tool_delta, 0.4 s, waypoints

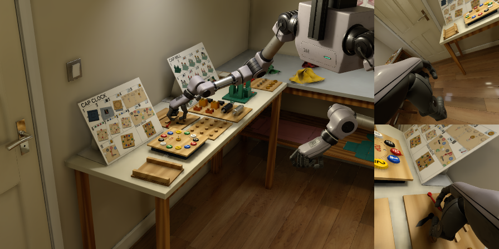R -52 1012 2214, -5 100 -2, -98 -6 -18, 12, tips 15 27 109, 23 65 109, 5 43 74, -11 40 66, -27 38 59. L 438 864 1464, 0 100 0, 100 0 1, 28, tips 16 -17 109, 24 -76 110, 5 -43 74, -11 -40 65, -27 -38 59. Base. Camera 1037, 0 42 91, 100 0 0

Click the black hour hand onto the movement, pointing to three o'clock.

R500497515501500500498t500502500i500499500m500500500r500500500l500500500 L500500500500500500499t500499500i501500500m500500500r500500500l500500500 B500500500
